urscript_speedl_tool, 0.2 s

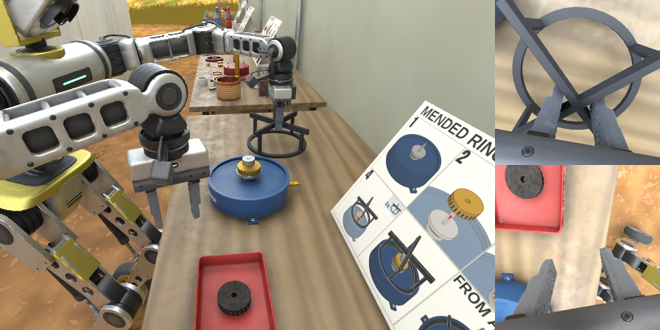R -119 327 387, -1 100 -1, -92 -1 -39, 50. L 87 355 832, 0 100 0, -9 0 100, 31. Base. Camera 458, 0 51 86, 100 1 0

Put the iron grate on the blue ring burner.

speedl(in_tool([0.000, 0.000, 0.000, 0.00, 0.00, 0.00]), a=5) # right
rq_move(138) # right
speedl(in_tool([0.052, -0.101, -0.193, 0.00, 0.00, 0.00]), a=5) # left
rq_move(206) # left
set_base([0.000, 0.000, 0.00])
